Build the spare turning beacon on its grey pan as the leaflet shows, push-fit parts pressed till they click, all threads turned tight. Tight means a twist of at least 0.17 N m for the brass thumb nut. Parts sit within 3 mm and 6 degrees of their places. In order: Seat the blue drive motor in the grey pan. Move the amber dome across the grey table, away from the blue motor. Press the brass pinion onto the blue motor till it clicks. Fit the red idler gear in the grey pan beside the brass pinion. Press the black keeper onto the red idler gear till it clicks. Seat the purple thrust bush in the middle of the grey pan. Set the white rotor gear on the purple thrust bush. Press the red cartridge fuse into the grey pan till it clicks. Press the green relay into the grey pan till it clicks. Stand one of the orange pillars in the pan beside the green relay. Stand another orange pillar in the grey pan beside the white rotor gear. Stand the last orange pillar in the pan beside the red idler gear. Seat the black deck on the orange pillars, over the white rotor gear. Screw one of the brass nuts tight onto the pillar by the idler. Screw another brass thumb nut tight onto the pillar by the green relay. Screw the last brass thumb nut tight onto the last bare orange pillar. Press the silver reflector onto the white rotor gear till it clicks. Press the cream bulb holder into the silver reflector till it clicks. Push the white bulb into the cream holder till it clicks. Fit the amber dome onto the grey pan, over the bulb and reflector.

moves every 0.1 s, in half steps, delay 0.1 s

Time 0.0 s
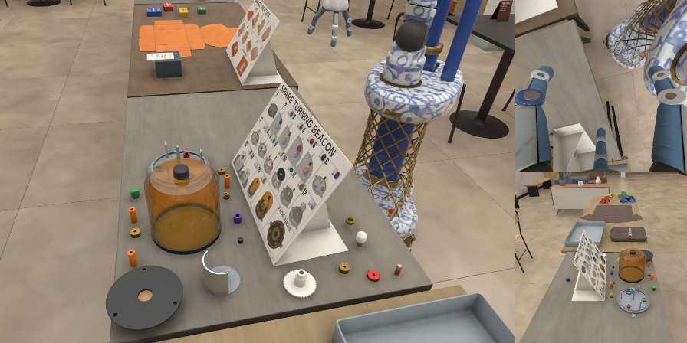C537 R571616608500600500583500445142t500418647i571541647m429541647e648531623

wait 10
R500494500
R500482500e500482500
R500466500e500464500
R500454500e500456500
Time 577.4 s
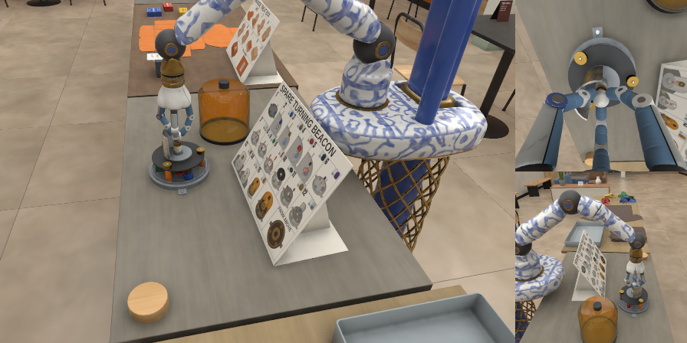C537 R447650491497600500591503460019t500484646i514508647m483510646e517546505

Rt500508496i489494494m511494494
hold
Rm511494495
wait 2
R502500501500498500500t500506497i492496496m508495496
Rt500502499i497498499m503498499
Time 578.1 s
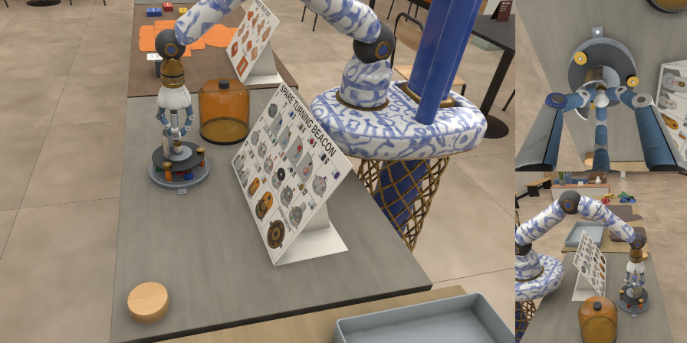C537 R447650491497600500591503460018t500484646i514508646m483510646e517546505

Rt500499500i501500500m500501500
Rt500499500i501501500m499501500
R499500502500498500500t500498500i502501500m499501500
R499498502t500498500i502501500m498501500
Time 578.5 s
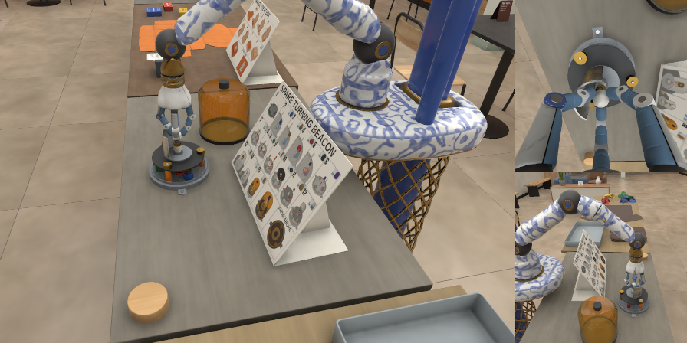C537 R447650491497600500592503461022t500482646i516509647m482511646e517546505

R500490500500500500500t500497500i502501500m498501500
R501480498501502498500i502501500
R499474497500502496500t500498500i503502500
R497476497500502494500m500500501
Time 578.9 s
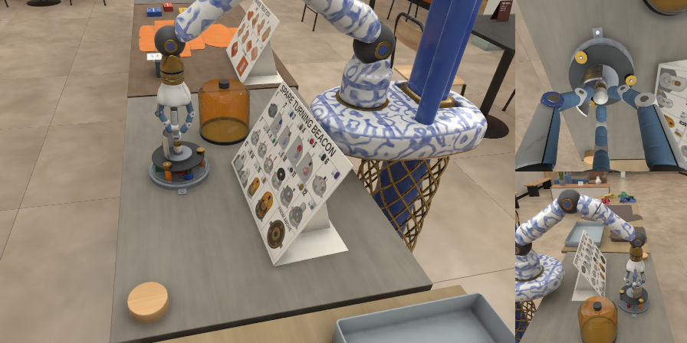C537 R447648491498600501592502460027t500479646i518510647m480512646e518545506

R497484497t500498501
Ri501501500
hold
hold
Rt500506500i495497500m505497500
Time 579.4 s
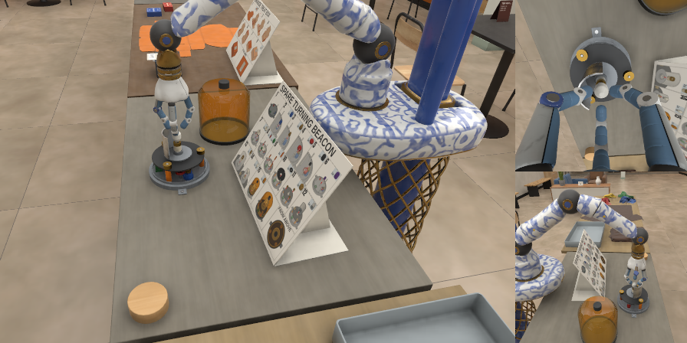C537 R447645491500600501592500460030t500477647i520511647m480512647e518545506

hold
R500500500500498500500t500506500i495497500m505497500
Rt500506500i495497500m505497500
Rt500506500i495497500m505497500
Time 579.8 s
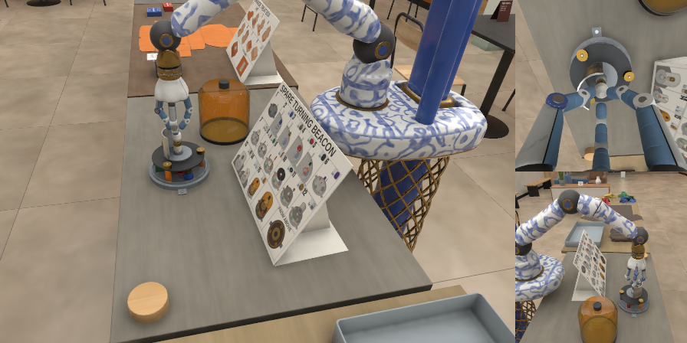C537 R447645491500600501592500460018t500483647i515509647m485509647e518545506

R500500500500498500500t500506500i495497500m505497500
Rt500506500i495497500m505497500
R500502500t500506499i495497499m505497499
R500504500t500506499i494497499m506496499
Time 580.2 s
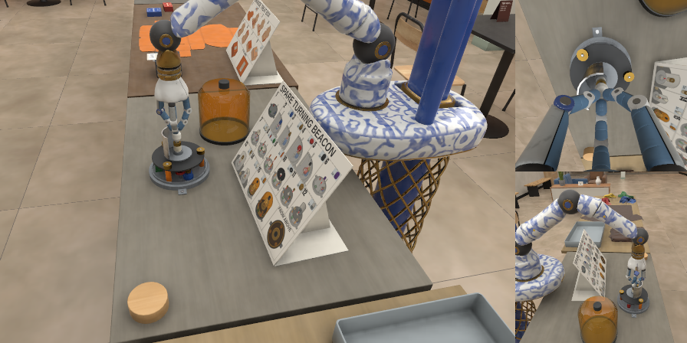C537 R447645491500600501592500461004t500491647i509505647m491506647e518545506

R500504500t500504500i495497500m505497500
R500504500t500504498i495497497m505497497
R500506500t500506497i492495495m508495495
R500508500t500506496
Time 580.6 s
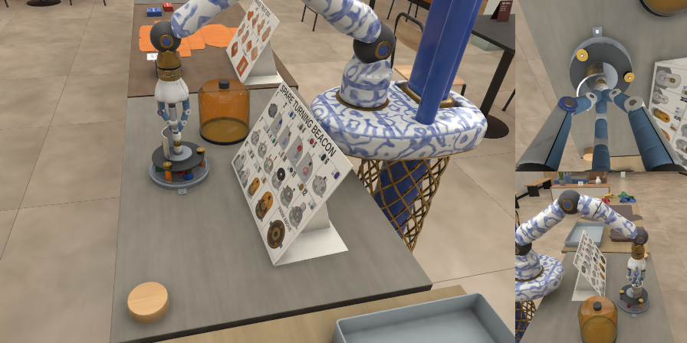C537 R447645491500600501592500461000t500493647i507504647m493504647e517546506

R500508500
R500510500
R500512500
R499514502
R499516502
hold
R500518500m507496496
R500520500
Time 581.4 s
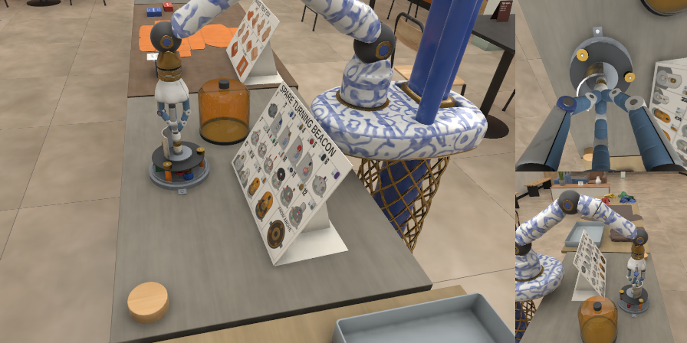C537 R447646490500600500592501461000t500493647i507503647m493504647e517546506

R500522500
R499524502
R499526502
hold
